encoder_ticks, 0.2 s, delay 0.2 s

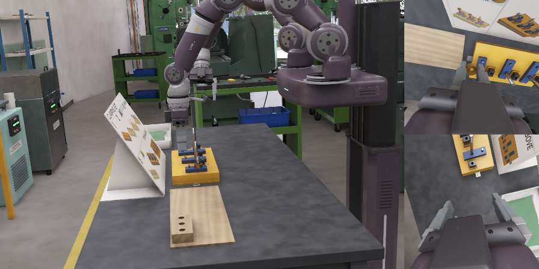R joints 37 27 40 77 31 55 -149, 411 -338 202, 7 48 -87, 100 -3 6, 94. L joints -11 40 29 79 0 31 14, 487 105 135, 0 0 -100, 4 -100 0, 27. Torso joints 823. Base. Camera 445 1486 506, -2 -97 -24, -100 3 -6
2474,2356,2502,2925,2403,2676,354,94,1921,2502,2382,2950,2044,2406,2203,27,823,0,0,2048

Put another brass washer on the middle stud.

2474,2356,2502,2925,2403,2676,354,94,1798,2496,2379,2951,2052,2415,2319,19,823,0,0,2048
